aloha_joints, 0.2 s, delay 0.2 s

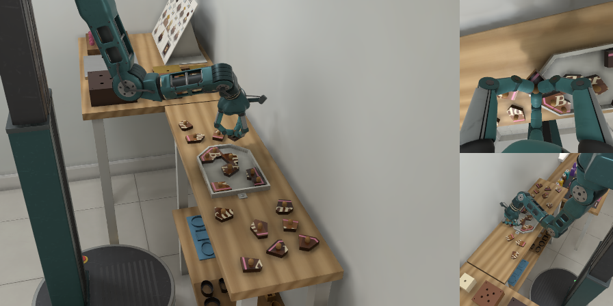R joints 17 9 94 37 -83 114, 477 -55 53, 6 -1 -100, -65 -76 -3, 8, tips 0 -14 135, 10 6 136, -10 6 136. Torso joints 812. Base. Camera 80 -1349 856, 24 81 -54, 96 -27 3
[0.302, 0.162, 1.637, 0.641, -1.441, 1.994, 0.05, 0.000, -0.014, 0.135, 0.010, 0.006, 0.136, -0.010, 0.006, 0.136, 0.812, 0.000, 0.000, 0.000]

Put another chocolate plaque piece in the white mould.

[0.405, 0.201, 1.561, 0.439, -1.207, 2.435, 0.00, 0.000, -0.009, 0.133, 0.003, 0.002, 0.131, -0.003, 0.002, 0.131, 0.812, 0.000, 0.000, 0.000]
